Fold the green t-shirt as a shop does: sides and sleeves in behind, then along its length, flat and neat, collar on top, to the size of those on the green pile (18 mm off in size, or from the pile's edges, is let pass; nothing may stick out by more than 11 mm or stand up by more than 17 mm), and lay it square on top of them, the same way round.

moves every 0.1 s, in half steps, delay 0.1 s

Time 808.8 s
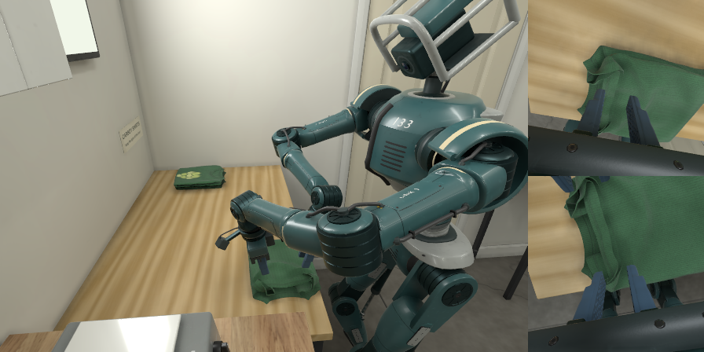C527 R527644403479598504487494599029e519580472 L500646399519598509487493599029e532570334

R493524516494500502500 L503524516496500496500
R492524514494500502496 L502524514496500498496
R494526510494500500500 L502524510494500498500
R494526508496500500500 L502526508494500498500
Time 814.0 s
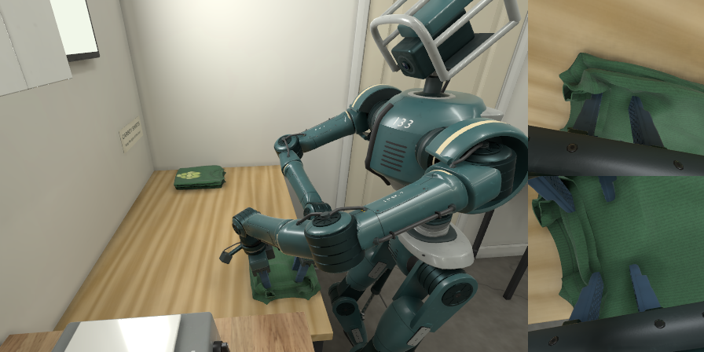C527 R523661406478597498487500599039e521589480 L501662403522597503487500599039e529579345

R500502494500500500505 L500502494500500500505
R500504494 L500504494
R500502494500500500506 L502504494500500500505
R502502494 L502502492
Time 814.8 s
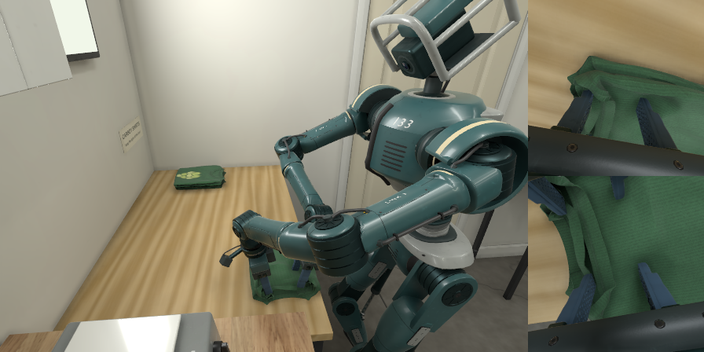C527 R524661404478597498487500599059e521589477 L502662400522597503487500599059e530579342

R500502494500500500505 L502502494500500500505
R500502494 L500502492
R500502494498500500505 L500504494500500500505
R500502494 L500504494
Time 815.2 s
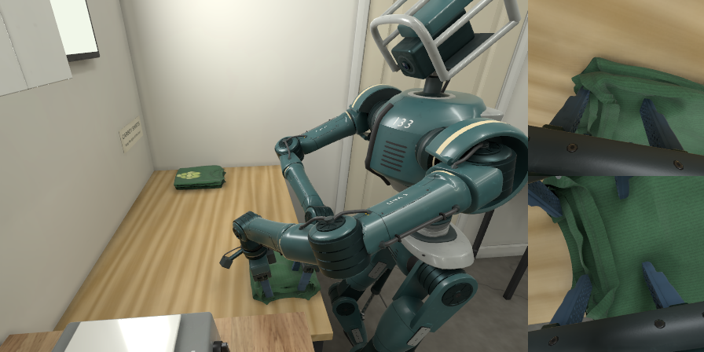C527 R524661403478597498487500599069e522589476 L502663399522597503487500599068e531578341

R500502494500500500505 L502502494500500500506
R500504494 L502502494
R500504494500500500505 L500504494500500498505
R502502494 L500504494
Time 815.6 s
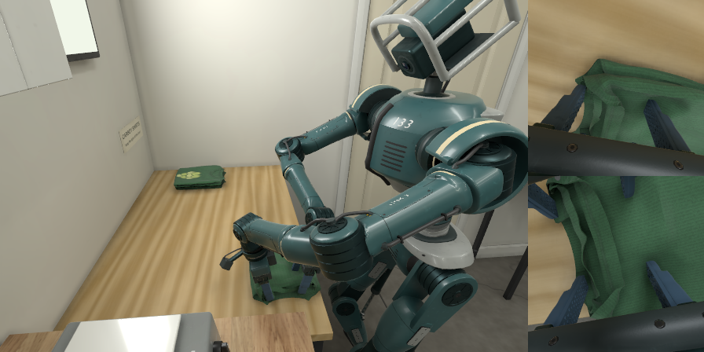C527 R524662401478597498487499599079e522589475 L502663398522597503487500599079e531578340

R500502494498500498505 L502502494498500500505
R500502494 L502504492
R500504494 L502504494
hold
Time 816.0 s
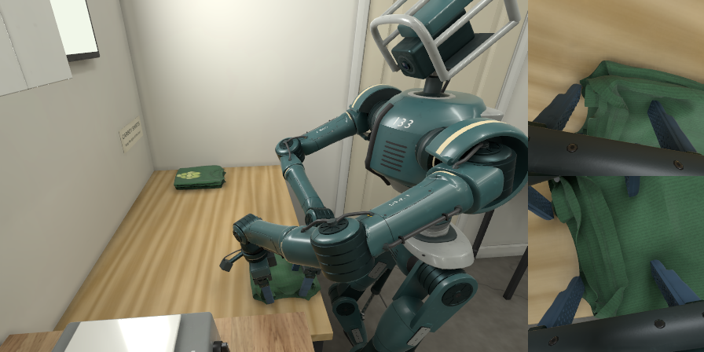C527 R524662400478598497488500599085e522589474 L502663397522597503488500599085e531578339

L500502496
hold
hold
hold
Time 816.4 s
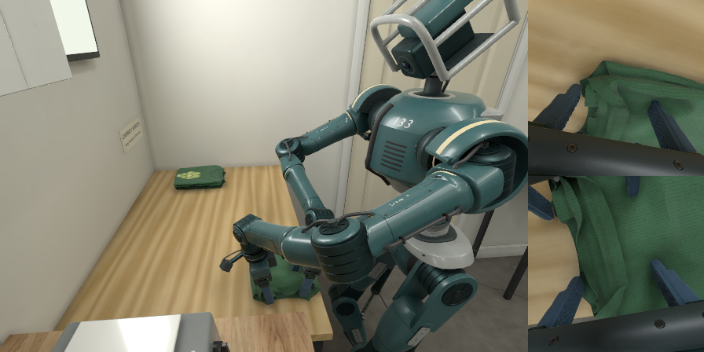C527 R524662400478598498487500599085e522589473 L502663396522597503488500599085e531578339

hold
hold
hold
hold
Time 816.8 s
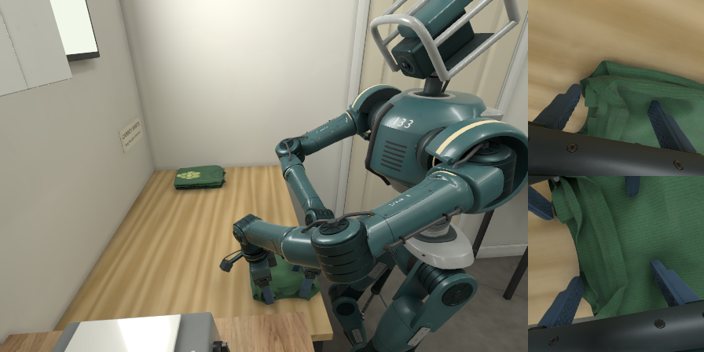C527 R524662400478598498487500599085e522589473 L502663396522597503488500599085e531578339

hold
hold
hold
hold
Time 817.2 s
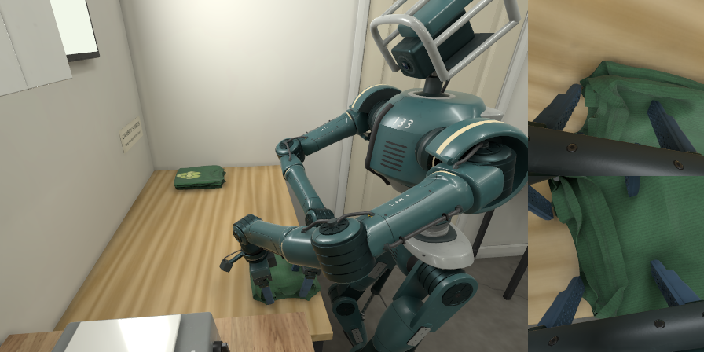C527 R524662400478598498487500599085e522589473 L502663396522597503488500599085e531578339

hold
hold
hold
hold
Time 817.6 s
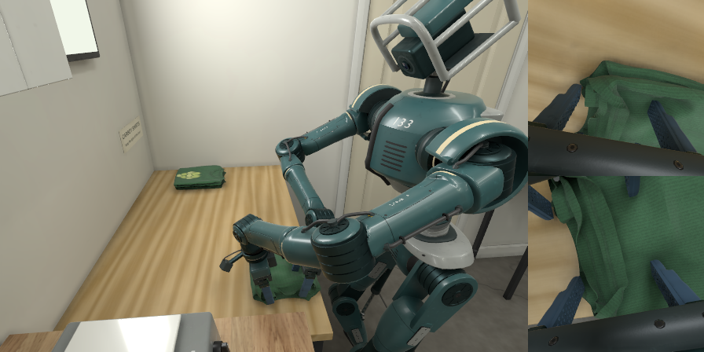C527 R524662400478598498487500599085e522589473 L502663396522597503488500599085e531578339

hold
hold
hold
hold
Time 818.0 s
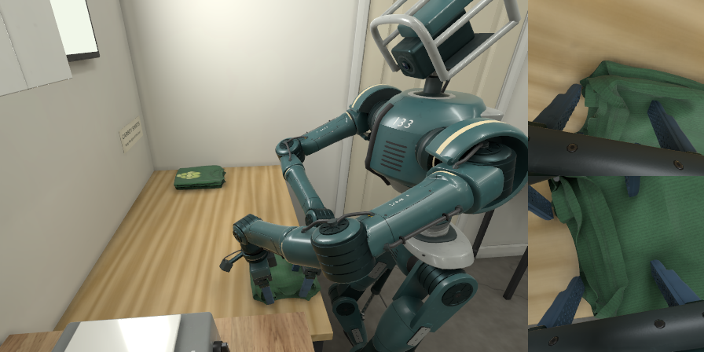C527 R524662400478598498487500599085e522589473 L502663396522597503488500599085e531578339

hold
hold
hold
hold
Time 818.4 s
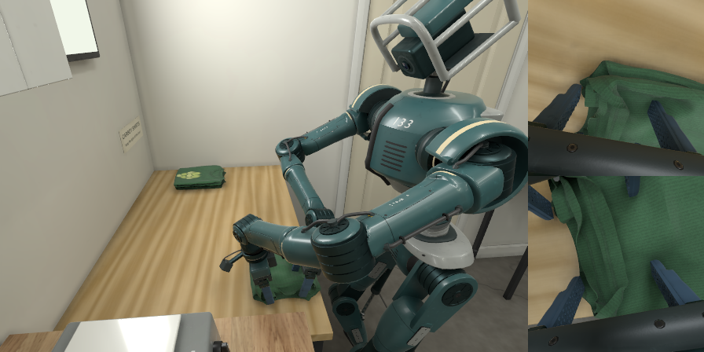C527 R524662400478598498487500599085e522589473 L502663396522597503488500599085e531578339

hold
hold
hold
hold
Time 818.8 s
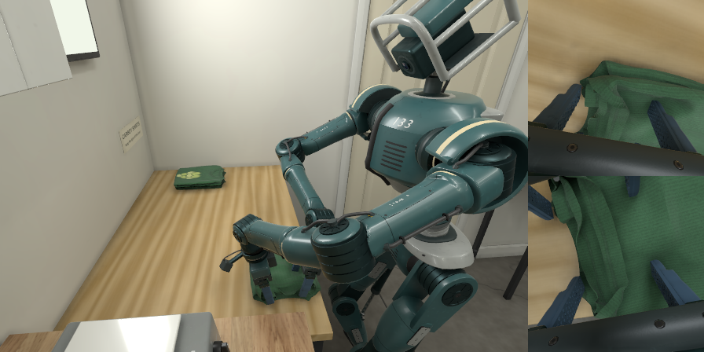C527 R524662400478598498487500599085e522589473 L502663396522597503488500599085e531578339

hold
hold
hold
hold
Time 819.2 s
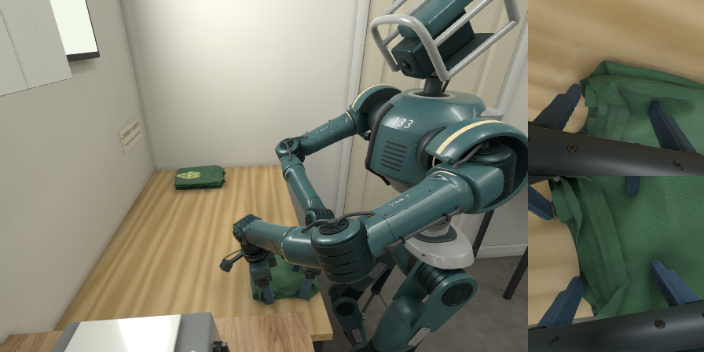C527 R524662400478598498487500599085e522589473 L502663396522597503488500599085e531578339

R500504498 L500500498
L502496498496500498496
L502490498494498496500
L500484498494498496496
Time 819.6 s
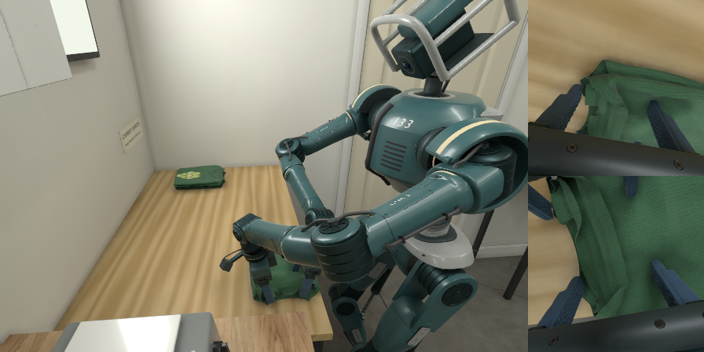C527 R524662400478598498487500599085e522589473 L503662396523597502487501599081e531578339

L502482500494500496500
R500504498 L504484502492500496497
L508484506492500496500
L510484510492500496497
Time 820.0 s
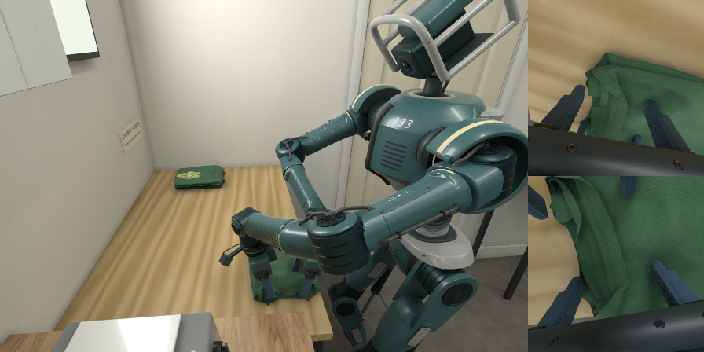C527 R524662400478598498487499599085e522589473 L504658396526597496487508599076e530575341

L514486514492500496500
L517488515492500494497
L519490515492500494500
L516492511492498496497
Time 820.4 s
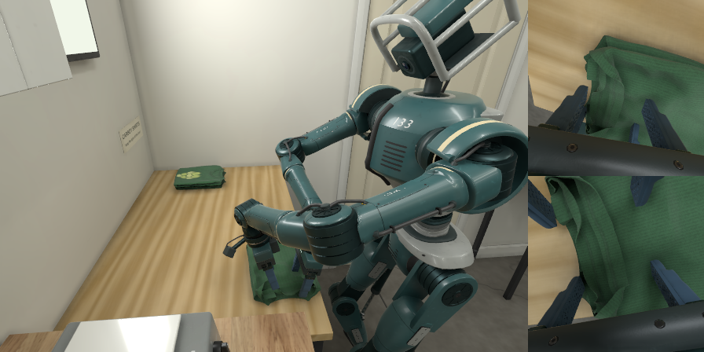C527 R524662400478598498487499599085e522589473 L507655399529595491487513598070e528574344

L512494508492500496500
L510496504492500496497
L508504502492500496500
L508510500492500496497
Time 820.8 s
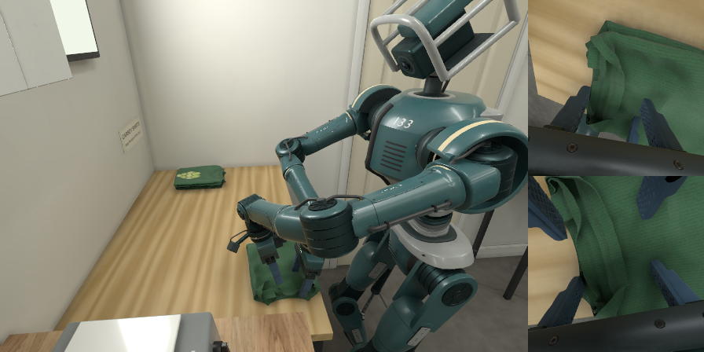C527 R524662400478598498487499599085e522589473 L509654400531594485487520597064e527574347

L506518498494500496500
L504522496494498496500
L502520496
L502514498496500498500
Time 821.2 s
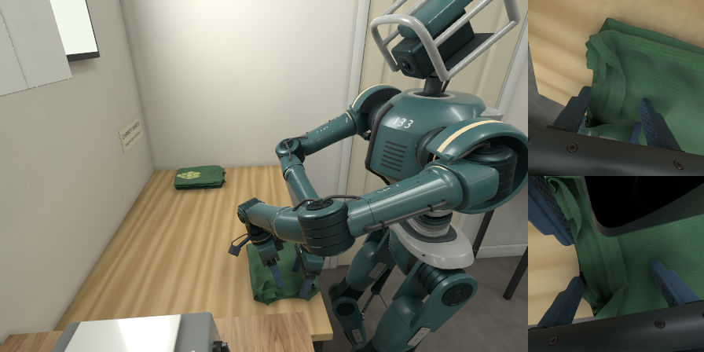C527 R524662400478598498487499599085e522589473 L510658400534592480487525596061e527576351

hold
hold
hold
hold
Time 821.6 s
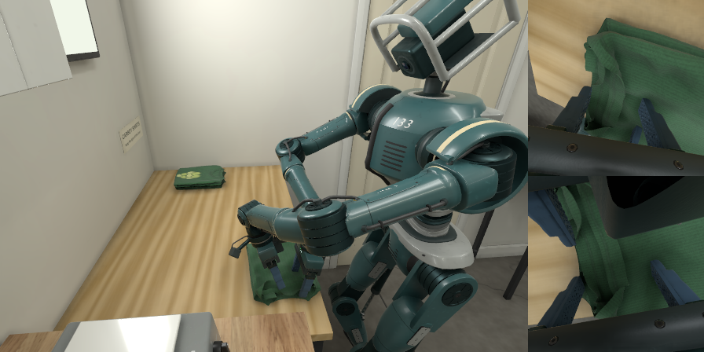C527 R524662400478598498487499599085e522589473 L511659400534592479487527596061e527577352

hold
hold
L500502500
hold
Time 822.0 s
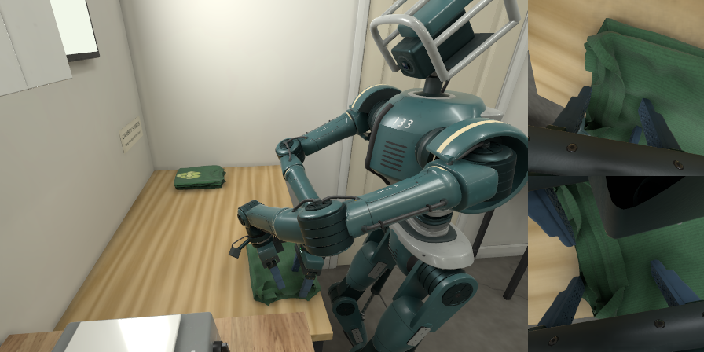C527 R524662400478598498487499599085e522589473 L511659400534592479487526596061e527577352

L500504498
hold
hold
L502502500
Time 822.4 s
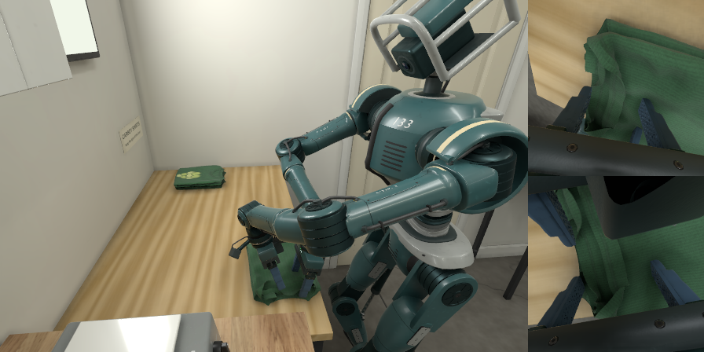C527 R524662400478598498487499599085e522589473 L511659400534592479487526596061e527577352

L502504500
hold
hold
hold
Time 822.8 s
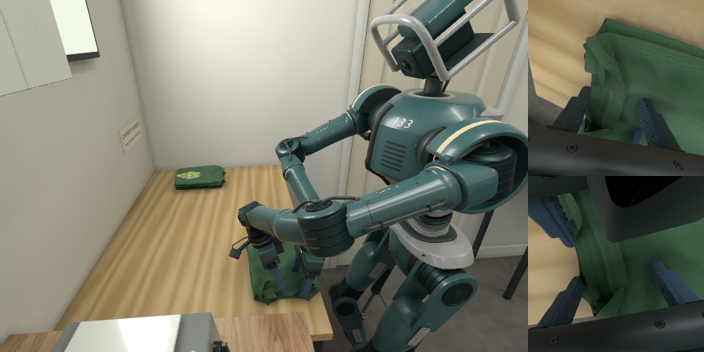C527 R524662400478598498487499599085e522589473 L511660400534592479487526596061e527577352

L500502498
hold
hold
hold
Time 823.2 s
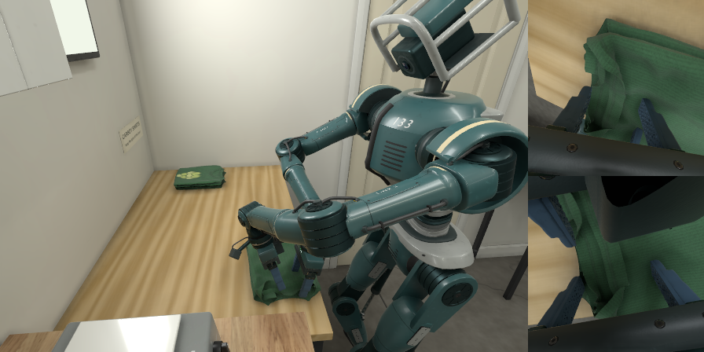C527 R524662400478598498487499599085e522589473 L511660399534592479487526596061e527577352

L500502500
hold
hold
hold
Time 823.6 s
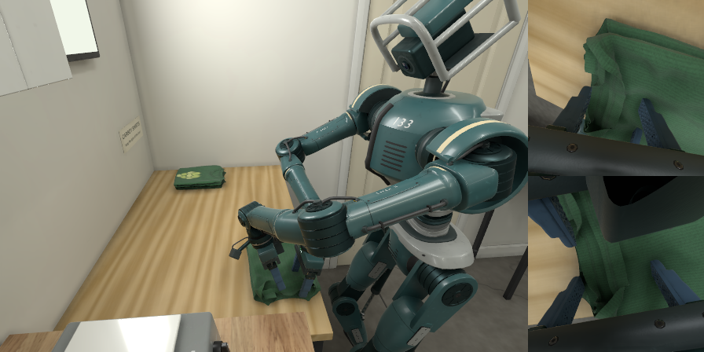C527 R524662400478598498487499599085e522589473 L511660400534592479487526596061e527577352

L502502498
L502502494
L502502492
L502500492
